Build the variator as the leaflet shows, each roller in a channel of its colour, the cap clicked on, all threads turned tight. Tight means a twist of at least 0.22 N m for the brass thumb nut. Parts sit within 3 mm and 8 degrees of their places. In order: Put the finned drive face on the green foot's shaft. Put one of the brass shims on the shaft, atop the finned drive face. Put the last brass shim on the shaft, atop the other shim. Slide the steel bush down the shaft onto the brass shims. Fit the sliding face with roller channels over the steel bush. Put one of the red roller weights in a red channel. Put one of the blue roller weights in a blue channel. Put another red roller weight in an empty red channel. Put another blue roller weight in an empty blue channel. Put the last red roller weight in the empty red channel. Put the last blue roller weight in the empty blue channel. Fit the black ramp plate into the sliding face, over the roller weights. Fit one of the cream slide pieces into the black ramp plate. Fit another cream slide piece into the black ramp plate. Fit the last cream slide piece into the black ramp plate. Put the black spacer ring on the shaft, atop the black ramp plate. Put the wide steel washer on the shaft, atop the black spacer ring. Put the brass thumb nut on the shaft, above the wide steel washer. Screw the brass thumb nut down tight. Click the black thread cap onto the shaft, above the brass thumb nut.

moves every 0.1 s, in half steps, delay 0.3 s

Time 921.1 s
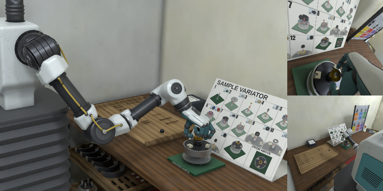C519 R559662609503600499598497482025t516519606i516574608m507544572r490541564l479539557e466645585

R500496502502392500500
R498496500502396502500
R500496500502400502500t500503500i500497500
R500496502502402500500t501504500i501495500
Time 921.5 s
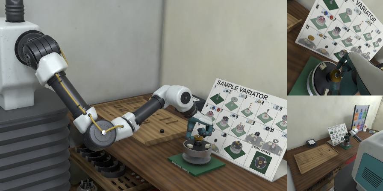C519 R559662609503600500585498553024t516519606i516574608m506543574r490540566l478539559e468639564

R500496502502402500500t500504500
R498494502502412500500t500504500i500495500
R498494504502428502500t500499500i500499500
R496496504500452500500t500502499i500497499m500500499r500500499l501500499
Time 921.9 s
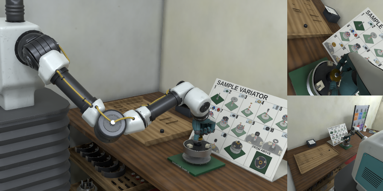C519 R559662609501600502524498597019t517522606i517570608m506543574r490540566l478539559e480628563

Rt500506498i501494497m500500497r500500497l501500497
R496496500498506500500t500509497i502492496
R496496500500528500500i501493497m500500497r500500497l501500497
R496496498500554500500t500510497i501491497m500500497r500500497l501501498
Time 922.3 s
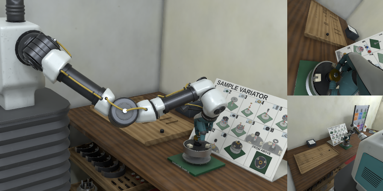C519 R559662610500600503489497599018t518523606i517568607m507543574r490540566l479539559e487622572

R496496498500578500500m500500497l501501498
R496496500500592500500m500500497r500500497l500500498
R496496500500596500500m500500497l500500498
R496496500502596500500t501508497m500500497r500501497l500500498
